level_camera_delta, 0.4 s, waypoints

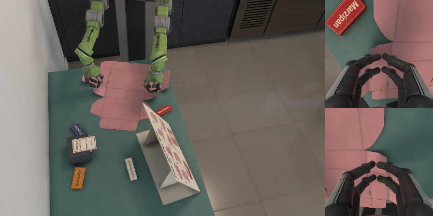R -332 1360 1180, 11 99 -1, -99 11 7, 2, tips 19 -15 147, 18 3 142, -18 2 141, -18 -14 146. L -1 1359 1153, -11 99 2, -99 -11 8, 1, tips 18 14 147, 18 -3 142, -18 -3 142, -18 15 146. Base. Camera 1428, 3 80 60, 100 -4 0

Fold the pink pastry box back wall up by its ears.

R475537503494500431511i500512504m500512505r500500500 L525538499506500569512t500500499i500489504m500490504r500500500 B500500500
